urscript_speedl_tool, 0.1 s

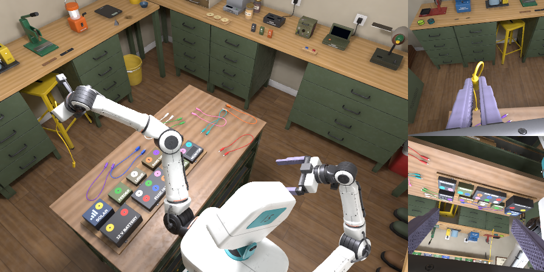R 290 944 576, -72 61 33, -42 0 -91, 128. L -525 760 733, -65 65 40, 52 0 86, 11. Base. Camera 1325, 1 77 63, 100 -1 0

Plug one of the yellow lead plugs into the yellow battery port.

speedl(in_tool([0.000, 0.000, 0.000, 0.00, 0.00, 0.00]), a=5) # right
rq_move(0) # right
speedl(in_tool([0.000, 0.000, 0.000, 0.00, 0.00, 0.00]), a=5) # left
rq_move(255) # left
set_base([0.005, 0.000, 0.00])
